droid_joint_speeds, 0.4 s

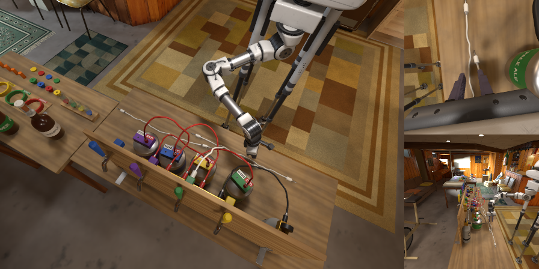R joints 52 75 -94 111 -92 76 -40, 683 112 138, -6 33 -94, 99 13 -1, 28. Torso joints 664. Base. Camera 1186 5 1085, -44 -17 -88, -45 89 5

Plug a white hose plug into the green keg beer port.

[-0.13, -0.11, -0.12, -0.17, -0.12, -0.13, -0.06, 0.75, 0.000, 0.000, 0.000, 0.000]
